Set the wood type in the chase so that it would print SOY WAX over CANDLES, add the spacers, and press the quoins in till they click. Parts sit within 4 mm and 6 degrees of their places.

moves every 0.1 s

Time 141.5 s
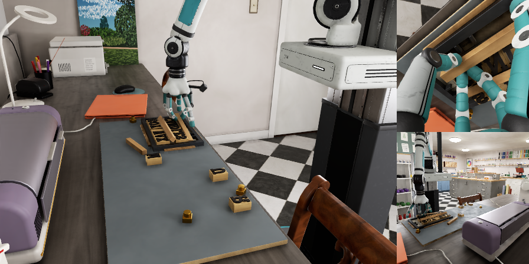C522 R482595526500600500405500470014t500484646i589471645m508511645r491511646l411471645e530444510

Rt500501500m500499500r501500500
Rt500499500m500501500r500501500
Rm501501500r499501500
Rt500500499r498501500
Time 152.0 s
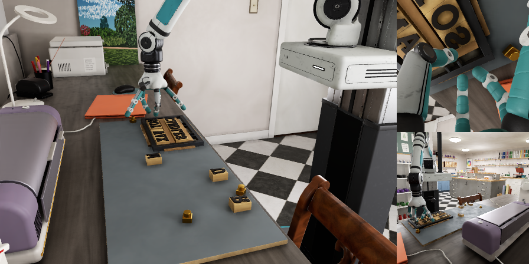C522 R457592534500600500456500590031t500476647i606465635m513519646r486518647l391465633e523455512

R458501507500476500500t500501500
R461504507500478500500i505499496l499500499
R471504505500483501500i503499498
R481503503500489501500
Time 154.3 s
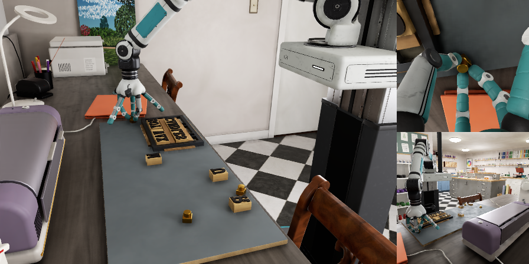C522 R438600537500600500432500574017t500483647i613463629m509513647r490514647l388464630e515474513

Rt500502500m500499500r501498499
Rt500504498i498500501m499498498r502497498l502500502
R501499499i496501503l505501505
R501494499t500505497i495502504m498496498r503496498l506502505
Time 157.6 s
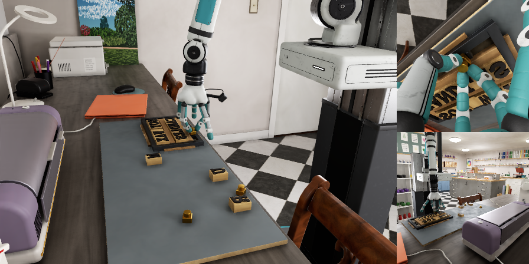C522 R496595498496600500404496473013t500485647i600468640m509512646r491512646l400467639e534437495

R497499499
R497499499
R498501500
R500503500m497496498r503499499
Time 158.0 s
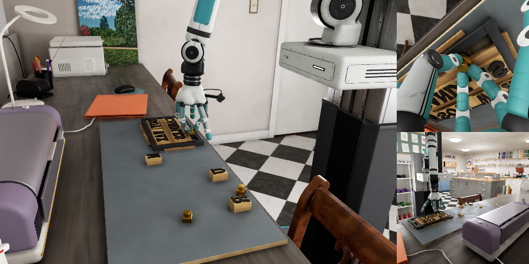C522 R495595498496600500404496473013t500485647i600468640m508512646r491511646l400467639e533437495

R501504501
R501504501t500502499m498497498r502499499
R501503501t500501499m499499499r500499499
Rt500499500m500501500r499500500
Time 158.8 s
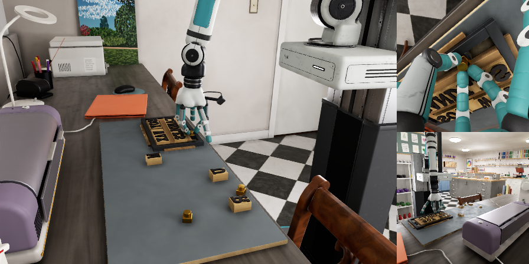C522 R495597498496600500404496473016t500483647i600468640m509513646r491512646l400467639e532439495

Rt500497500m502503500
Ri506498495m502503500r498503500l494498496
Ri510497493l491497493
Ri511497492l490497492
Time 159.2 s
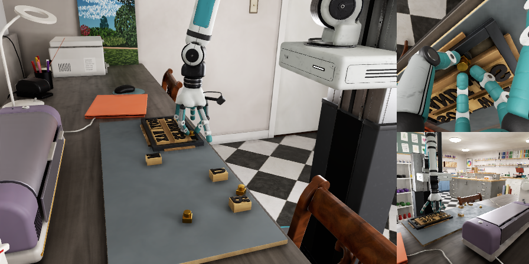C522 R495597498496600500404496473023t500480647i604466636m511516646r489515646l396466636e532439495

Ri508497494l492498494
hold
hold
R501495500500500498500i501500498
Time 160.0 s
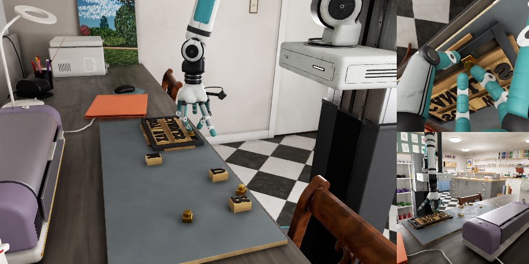C522 R498594501500600499404500473023t500480647i610464632m511516646r488515646l389464630e534436496

R504505504
R501507500i503499497
R501507500i502499498
R502507501m501503502
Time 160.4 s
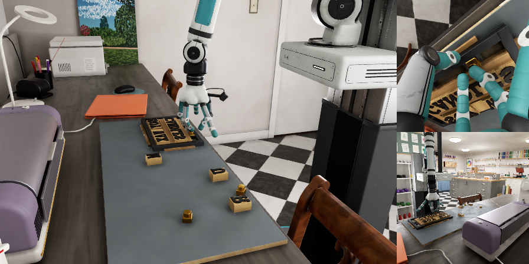C522 R498596502499600499404499473022t500480647i610464631m510513644r488516646l387463629e533438497

R502507501i503499497m502504504
Rm502505505
R503506501501500499500m502506505
R503502502m503507506
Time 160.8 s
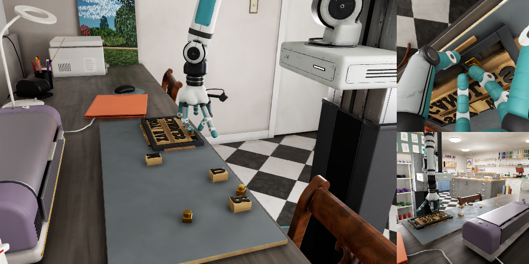C522 R498596501499600499404498473021t500480647i611464631m510512644r488516646l387463629e533438497

R503497502m503508506
R502490501m504508506
R501486500m503507504
R501489500m500500499
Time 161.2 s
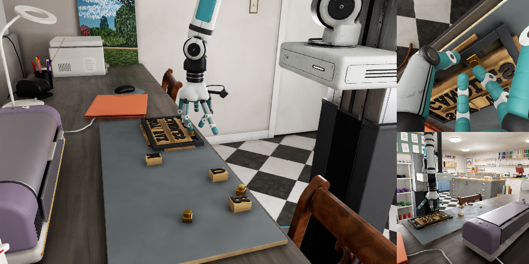C522 R498593502500600500404500473027t500480647i611464631m513520650r488516646l387463629e536435497

Rm499497497
Rm498496497
hold
R502499499500499500500t500498500m500500499r499501501
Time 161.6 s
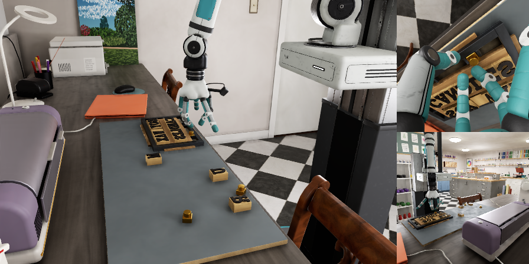C522 R498592502500600500404500473024t500480647i611464631m512517647r488516646l387463629e536434497

R505496492500493500500t500497500m502502500r498502501
R507493481500485500500m502502500r498502500
R511491468500475500500
R514491457500467500500
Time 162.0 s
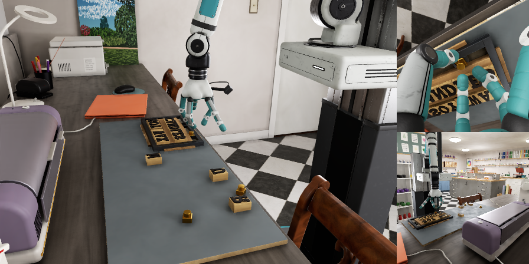C522 R501589494500600500412500453029t500477647i611464631m513518647r487518647l387463629e539432491

R512493449500461500500
R509494445499457500500
R510496443499456500500
R513498442499456500500
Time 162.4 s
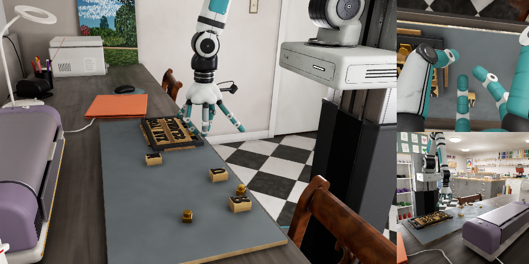C522 R506587470500600500456500410030t500477647i611464631m514519647r486518646l387463629e542429477

R517501442499456500500
R520503443499456500500
R523505445499456500500
R526506447499456500500
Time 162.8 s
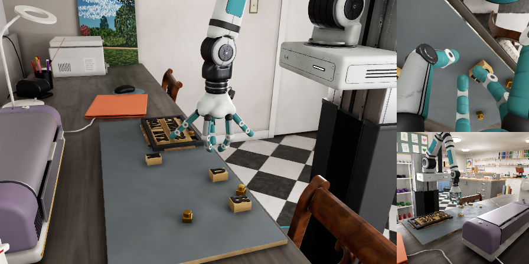C522 R514588445500600500521500402030t500477647i611464631m514519647r486518646l387463629e546431462

R527507448500456500500
R527508450500457500500
R522508454499461499500
R517507460499467499500
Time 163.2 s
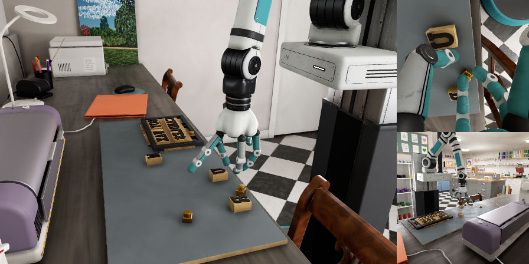C522 R525592424500600501575501434030t500477647i611464631m514519647r486518646l387463629e552434447

R511505469499476500500
R507503480499484500500
R503501491499492500500
hold
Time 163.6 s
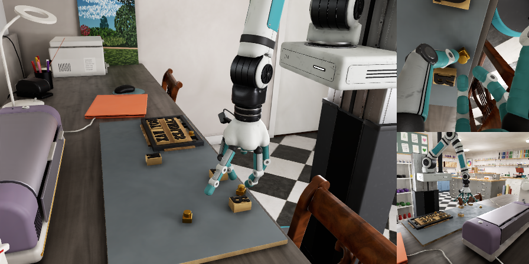C522 R528594413499600500590501456030t500477647i611464631m514519647r486518646l387463629e554436442

hold
R501499502
R501500502
R501507502500503499500
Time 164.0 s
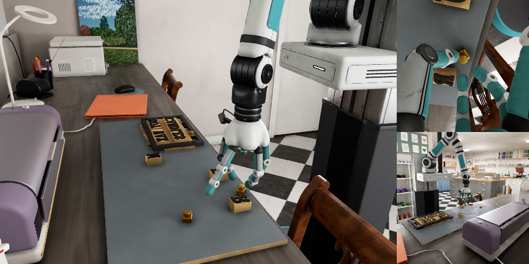C522 R528594414499600500590500456030t500477647i611464631m514519647r486518646l387463629e554437442

R500513502500505499500
R500512502499504500500
R500508501t500502500i501500499m499498500r501499500
R501504501t500506500m497496500r503496500
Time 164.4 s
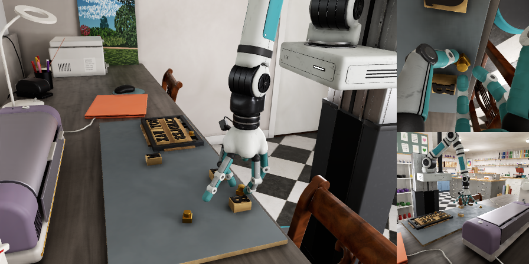C522 R527599414500600500587500451030t500477647i611464631m514518647r487518646l387463629e551440439

R501502501t500507500m495493500r505494500
Ri502499498m497496500r506492500
Rt500506500m496495500r503496500
Rt500502499m499498499r500499499
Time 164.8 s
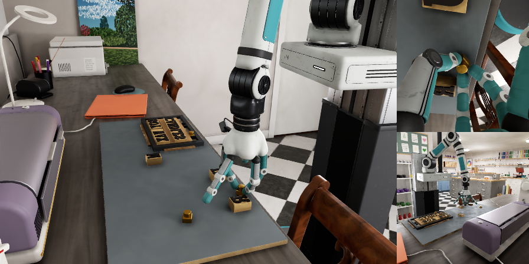C522 R528600414500600499587500451017t500484647i611464631m510514647r491513648l387463629e551441439

Rt500504497i499500500m497496497r501498497l502501502
R500499501i497501503m498497497r501497497l504502504
R500494501t500506497i496501503m498496498r502496498l505502505
R501488501i498501502m498497499l505502504
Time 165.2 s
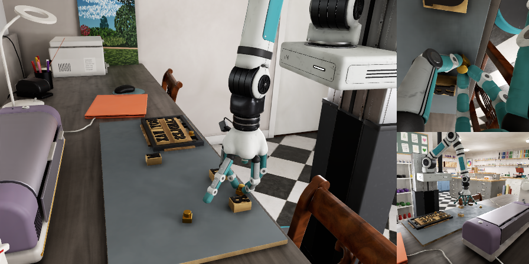C522 R527599414500600499587500451014t500485646i608465634m508512646r491513646l390464632e551440440

R501482501t500504499i498501501r503497499l504501503
R500478503500501500500r503496499
R498482510500505500500m498496498r503496498l504501503
R494489520500511500500i496501503l505501503
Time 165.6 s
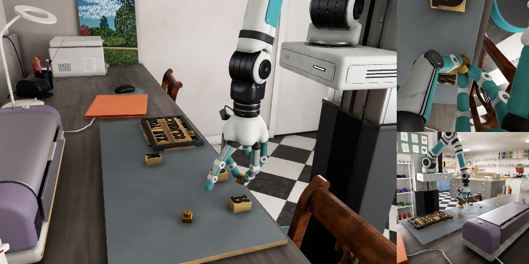C522 R527591415500600499586500449013t500486646i605466636m508512646r491513647l395466635e554434444

R489492532500519500500
R485492542500526500500t500504498i495502504m497497498l503501502
R480492549500530500500
R476492551501532500500i499500500l501501501
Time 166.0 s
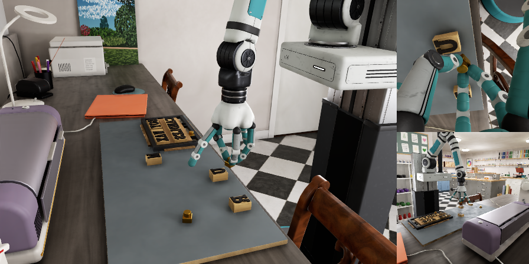C522 R520588432500600499562499422013t500486647i601468639m508512646r491512647l399467638e551431455

R474494552501533500500
R476496554501533500500i499500500
R478497556500533500500
R481498557500534500500
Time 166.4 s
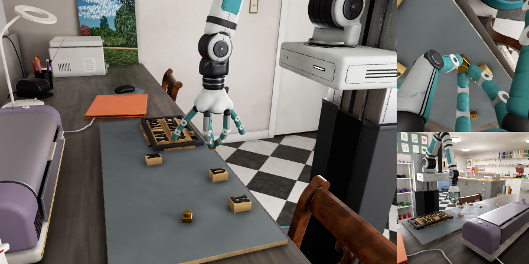C522 R510586455500600499518499402013t500486647i599468639m508512646r491512647l400468639e545429469

R485500558501534500500
R488501558501533500500
R488502558501533500500
R487504557501533500500
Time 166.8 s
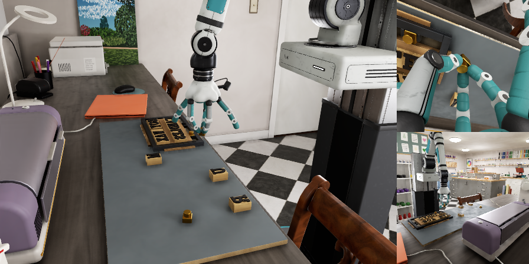C522 R504587480500600499468499405013t500486647i599468639m508512646r491512647l400468639e541430484

R484505556501533500500
R481505555501533500500
R481505555501533500500
R482506555501533500500
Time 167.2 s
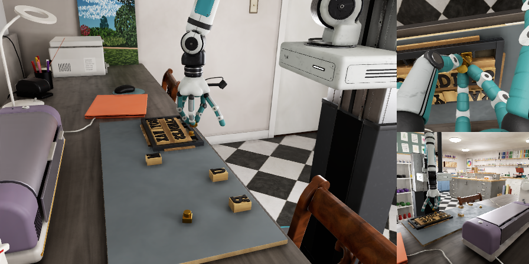C522 R496589503500600499426500432013t500486647i599468639m508512646r491512647l400468639e537434498

R483505550501530500500
R486505542501526500500
R490503531501519500500
R494502520501512500500
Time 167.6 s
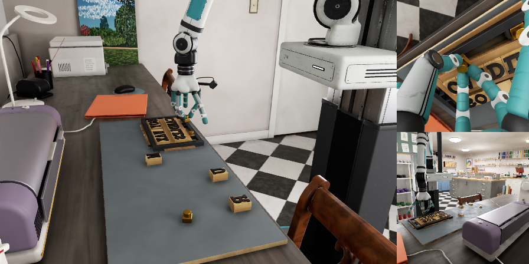C522 R490592522501600499406500466013t500486647i599468639m508512646r491512647l400468639e535439508

R497500509
hold
Rm497498499r504496498
R501499500
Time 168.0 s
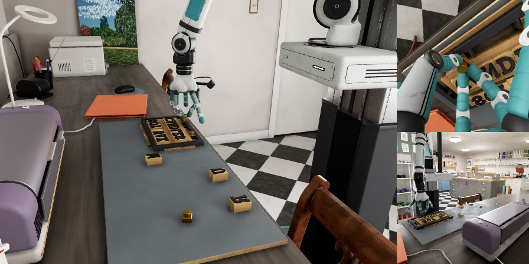C522 R489592524501600500405500470013t500486646i599468639m508512646r491512647l400468639e534439509

R501500500500501501500
R501505499499501503500
R501508498499501504500
R500507498500500503500
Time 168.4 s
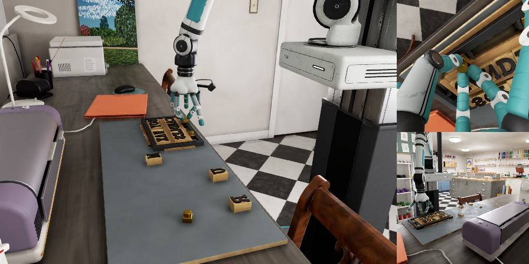C522 R489594524497600499404497471013t500486646i599468639m508512647r492512647l400468639e534440510

hold
R499501499
R497500499
R497499499
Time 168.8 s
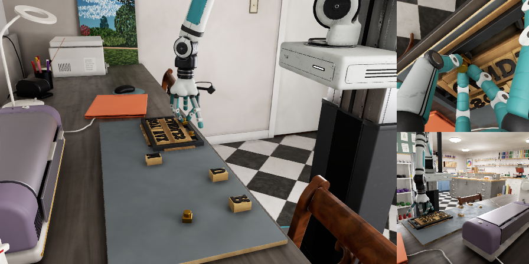C522 R488595523496600499405496471013t500486646i599468639m508512647r492512647l400468639e533441509

R497499499
R498500499
R500502500
R502504500
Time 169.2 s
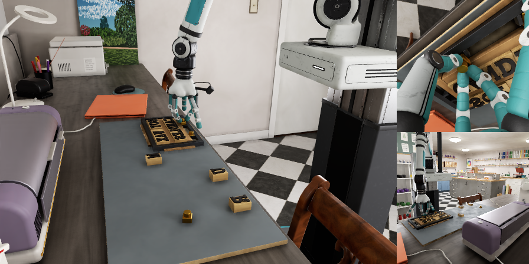C522 R487596523496600499405496471013t500486646i599468639m508512647r492512647l400468639e532442509

R502505500t500502499m499498499r502497498
Rt500501499m499499499r501499499
Rt500499500m500501500r499500500
Rr499501500
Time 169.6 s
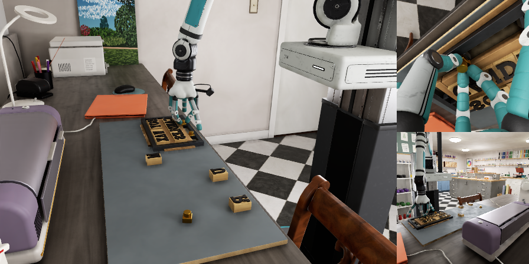C522 R487597523496600499405496471014t500485647i599468639m508512647r492512647l400468639e532443510

R501500500t500499500m501501500
Rt500499500m501502500r499502500
Rt500497499m503504500r497503500
Rt500496500m504505501r496505501
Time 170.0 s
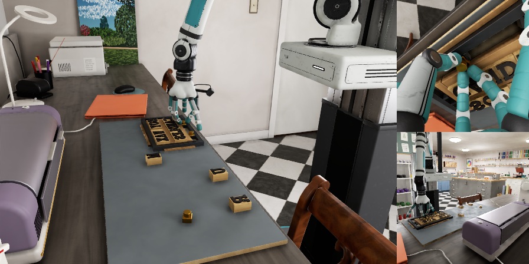C522 R487597523496600499405496471017t500483647i599468639m508513646r491513646l400468639e531443510

Rt500497500m504505501r496505501
Rm503504501r497505501
Rm503504501
hold
hold
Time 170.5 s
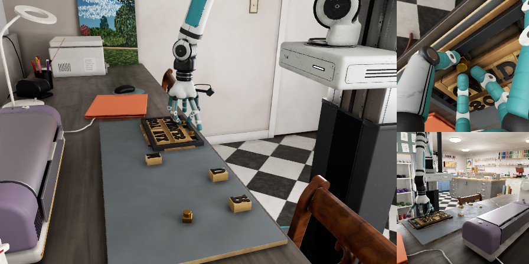C522 R487597523496600499405496471025t500480647i599468639m512517646r488517646l400468639e531443510

R500495500500500498500
R501490502500500496500m501502501
R507491509501500497500i502499498m500499500r500499500l498499498
R512495514i505498497m499498500r501498500l495498497
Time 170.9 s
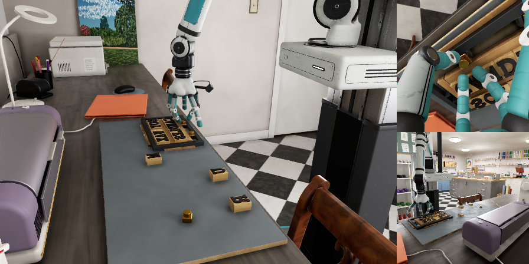C522 R488595524500600500404500470028t500480647i599468639m513519647r487519647l400468639e533441510

R510500511i508497494l492497494
R504505504i508498494l491497493
R501507501i508498494
R501508500
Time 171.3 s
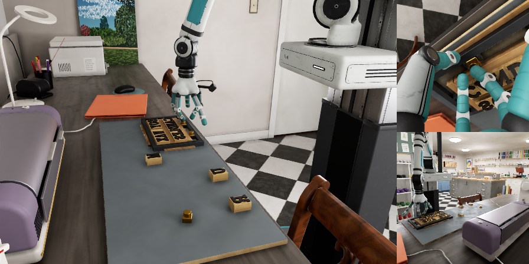C522 R490596527500600500404499470024t500480647i608465633m511515645r488517647l393465634e533442512

R502509500
R502509501r500499500l496499496
hold
R504507502m501505504
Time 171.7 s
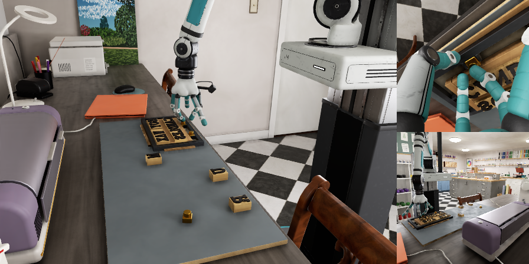C522 R490596527499600499404499470023t500480647i612464630m511513644r488516647l392465633e533442512

R504503501
R504498501m501506505
R503491501
R501486501
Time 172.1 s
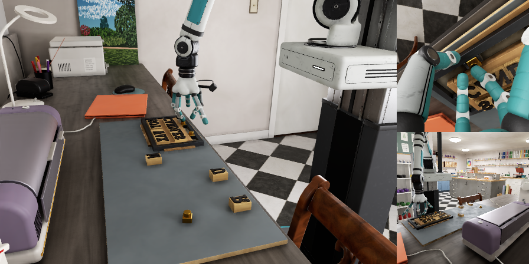C522 R491595527500600500404500471025t500480647i612464630m512518648r488516647l392465634e534441511

R500488500i501500499m500500501l494498494
R501495500m499498499
Rm499497498
Rl496499496
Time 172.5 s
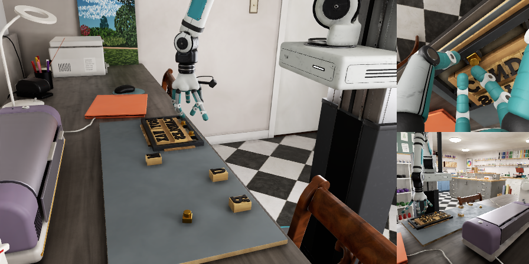C522 R491592527500600500404500471024t500480647i612464630m511517647r488516647l391465632e535439511

R501499498t500499500m501499499r500501500
R501497491500501500500t500497500m502502500r498503500
R502495481
R502494467500502500500
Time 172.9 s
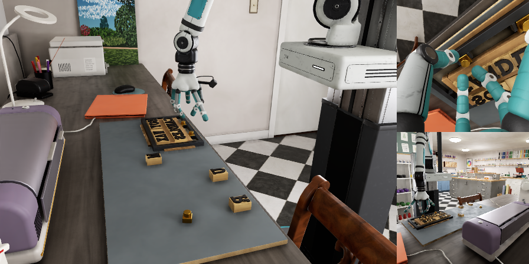C522 R491591522500600500404500472029t500478647i612464630m513518647r487518647l391465633e536438508

R503493456500503500500
R503493448500504500500
R503494444499504500500
R503494443499504500500
